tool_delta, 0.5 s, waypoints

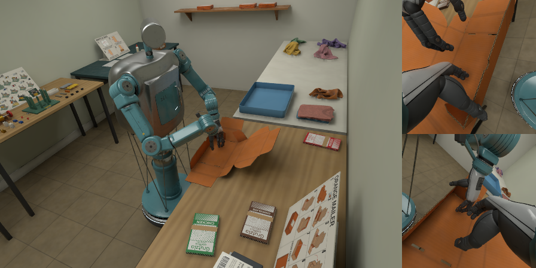R 5 825 1139, -1 100 1, 49 0 87, 65, tips 15 7 124, 21 87 125, 4 87 126. L -3 885 1276, -21 92 32, -53 -39 76, 96, tips 16 6 125, 21 -106 124, 4 -110 125. Base. Camera 1686, -5 55 83, 100 9 0

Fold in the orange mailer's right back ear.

R486436491493514535500t500500500i500500500m500500500 L500501517494501501500t499504499i500500500m500500500 B500500500
